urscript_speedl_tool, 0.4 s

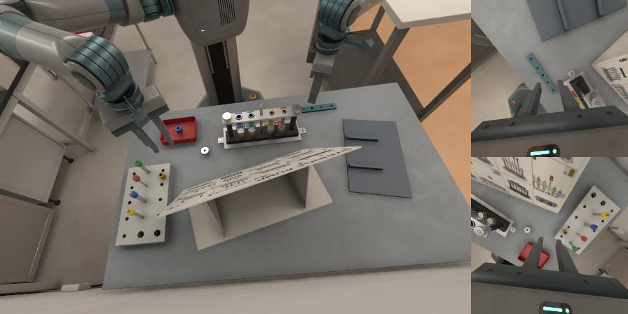R -253 485 306, 0 100 0, -86 1 -51, 34. L 200 556 510, 0 100 0, -36 0 -93, 44. Camera 659, -9 88 46, 99 10 0

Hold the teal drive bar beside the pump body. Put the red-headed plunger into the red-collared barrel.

speedl(in_tool([-0.026, 0.180, 0.013, 0.00, 0.01, -1.64]), a=5) # right
rq_move(188) # right
speedl(in_tool([0.020, -0.031, 0.125, 0.01, 0.00, -0.65]), a=5) # left
rq_move(168) # left
